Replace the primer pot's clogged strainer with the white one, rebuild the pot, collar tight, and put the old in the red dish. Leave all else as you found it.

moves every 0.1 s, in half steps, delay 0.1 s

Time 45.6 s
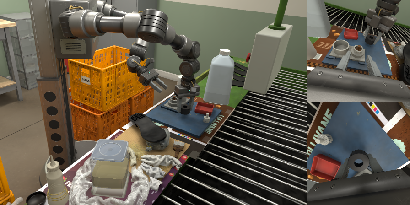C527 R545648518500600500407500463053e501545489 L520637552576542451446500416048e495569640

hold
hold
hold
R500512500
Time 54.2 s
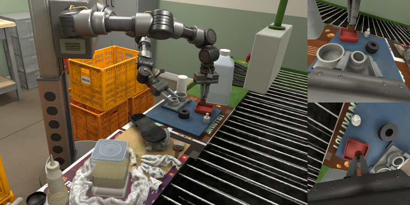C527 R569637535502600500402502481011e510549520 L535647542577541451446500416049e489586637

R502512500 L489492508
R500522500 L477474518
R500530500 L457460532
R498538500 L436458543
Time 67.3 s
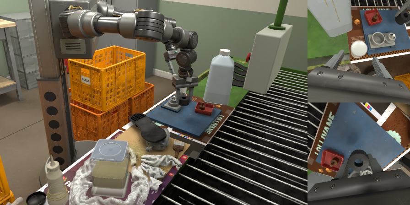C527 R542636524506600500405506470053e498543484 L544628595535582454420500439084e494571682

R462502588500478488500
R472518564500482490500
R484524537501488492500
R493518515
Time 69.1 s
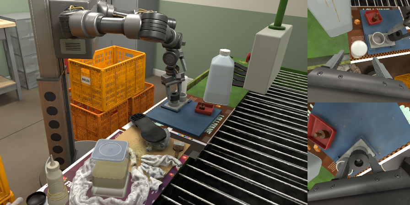C527 R534643543514599502412513454053e502547492 L544628595535582454420500439084e494571682

R502506500499500518500
R500506500498500514500
R500504500
hold
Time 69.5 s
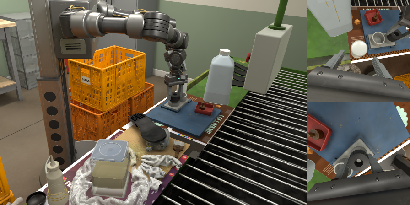C527 R534644543501600500412501453053e504547497 L544628595535582454420500439084e494571682

hold
R500502500502546500500
R500502500502592500500
R500502500502612500500
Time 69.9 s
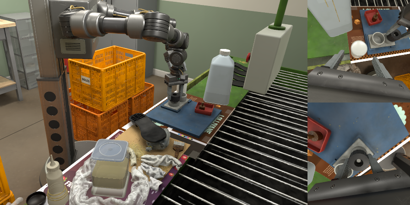C527 R534644543501600500407500464053e504548497 L544628595535582454420500439084e494571682

R500502502502614500500e499514494
R500502502502614500500e500498498
R502502502502614500500
R502502500502612500500e497506496
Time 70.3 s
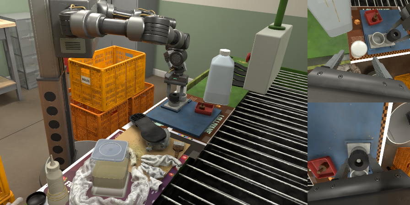C527 R534644543500600500411500545053e504550496 L544628595535582454420500439084e494571682

R502502500502614500500e498498500
R502502500502616498500 Le501494504
R502502500502614498500e498504498
R502502500502614500500e500498498
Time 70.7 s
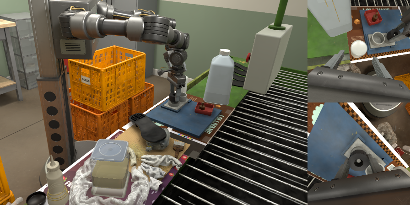C527 R534644543500600500472500596053e504551496 L543628595535582454420500439084e494571682

R502502500502614500500
R502502500500614498500e499500496
R502502500500614498500
R502502500502612500500e497504496
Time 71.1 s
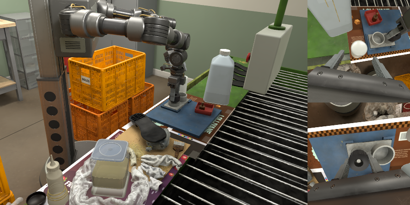C527 R534644543500600500553500585053e504551496 L544628595535582454420500439084e494570682

R502502498502614500500e498496502
R502502498500614498500
R502502498500614498500e499498496
R500502498500616498500e500496498
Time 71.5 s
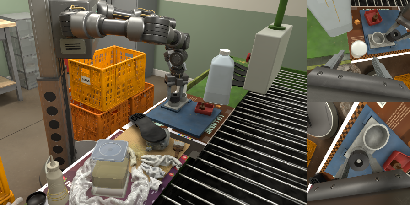C527 R534644543500600500598500519053e504551496 L544627595535582454420500439084e494570682

R500502498500616498500e499498496
R500502498500612500500e500496498
R500502498500612500500
R500502498500612498500e499506494
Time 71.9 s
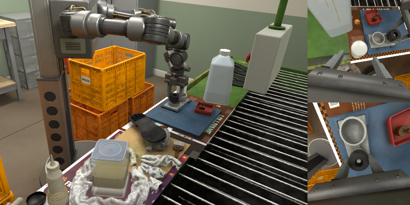C527 R534644543500600500580500440053e504551496 L544628595535582454420500439084e494570682

R500502498500606500500e500498498
R500502498500568500500
hold
R500502498500504500500
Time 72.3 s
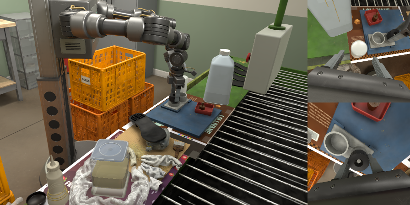C527 R534645543500600500523500403053e504551496 L544628595535582454420500439084e494570682

hold
R500502498500500500510
hold
hold
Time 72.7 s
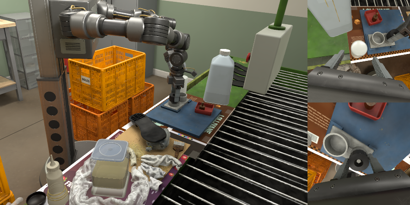C527 R534645543500600500520500402063e504551496 L544628595535582454420500439084e494570682

hold
R498498502500492500500
R498498502500454500500
R500498500500412500500e501476506
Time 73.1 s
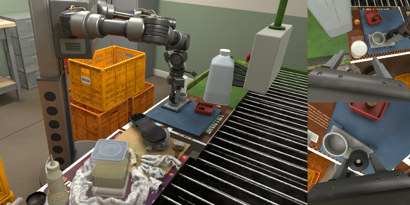C527 R534645543500600500526500403063e504551496 L544628595535582454420500439084e494570682

R500498500500390500500
R500498500500386498500
R498498502500386500500
R498500500500388500500e502476510
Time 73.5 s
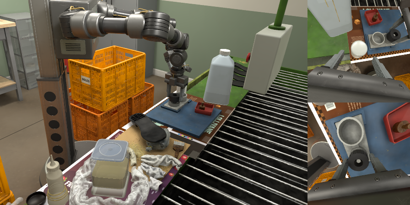C527 R534645543500600500587500450063e504547497 L544628595535582454420500439084e494570682

R500500500500386500500
R500500500500386498500
R500500500500386498500
R500500500500386500500e501492504
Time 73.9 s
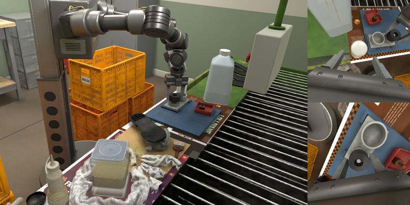C527 R534645543500600500595499530063e504543499 L544628595535582454420500439084e494570682

R500498500500384500500
R500498500500386500500e500500498
R500500500500386500500
R500502500500386500500e500502498
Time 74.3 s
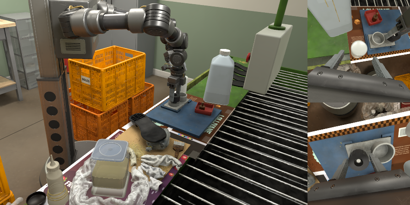C527 R534644543500600501541500591063e504541500 L544628595535582454420500439084e494570682

R500500500500386498500e500502500
R500498500500388498500
R500498498500388498500e500500500
R500500500500388500500
